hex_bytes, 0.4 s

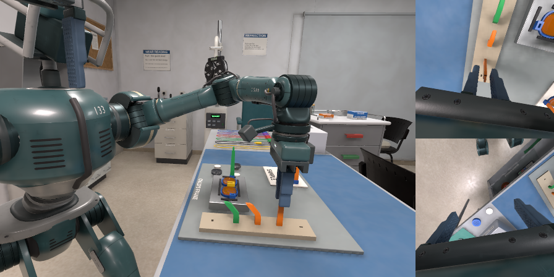R -188 -4 228, 0 100 0, 57 0 82, 110. L 158 217 428, 0 100 0, 9 0 100, 22. Base. Camera 300, 1 23 97, 100 -3 0

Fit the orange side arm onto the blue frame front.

8008008008008008000008078058B8800800800CC8800800800
